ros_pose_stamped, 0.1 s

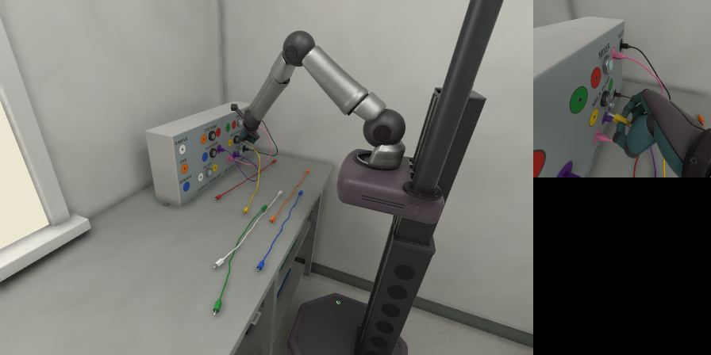R 674 -238 1006, 55 -3 -84, -6 -100 0, 1, tips 20 36 105, 18 58 108, 6 46 62, -10 43 56, -22 42 50. Base. Camera 74 862 1455, 34 -82 -45, -92 -40 4
pose: {position: {x: 0.6737, y: -0.2385, z: 1.0062}, orientation: {x: 0.958, y: -0.028, z: 0.285, w: 0.006}}
gripper: {position: 0.0013}
thumb: {thumb_x: 0.0198, thumb_y: 0.0357, thumb_z: 0.1054}
index: {index_x: 0.0183, index_y: 0.0582, index_z: 0.1079}
middle: {middle_x: 0.0064, middle_y: 0.0457, middle_z: 0.0620}
ring: {ring_x: -0.0102, ring_y: 0.0431, ring_z: 0.0555}
little: {little_x: -0.0222, little_y: 0.0424, little_z: 0.0503}
base: {forward: 0.0000, left: 0.0000, turn_left: 0.000}

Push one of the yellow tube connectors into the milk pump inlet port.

pose: {position: {x: 0.6952, y: -0.2419, z: 0.9754}, orientation: {x: 0.957, y: -0.029, z: 0.287, w: 0.008}}
gripper: {position: 0.0000}
thumb: {thumb_x: 0.0227, thumb_y: 0.0630, thumb_z: 0.0847}
index: {index_x: 0.0253, index_y: 0.0309, index_z: 0.0869}
middle: {middle_x: 0.0065, middle_y: 0.0457, middle_z: 0.0621}
ring: {ring_x: -0.0104, ring_y: 0.0431, ring_z: 0.0555}
little: {little_x: -0.0217, little_y: 0.0425, little_z: 0.0504}
base: {forward: 0.0001, left: 0.0001, turn_left: 0.000}
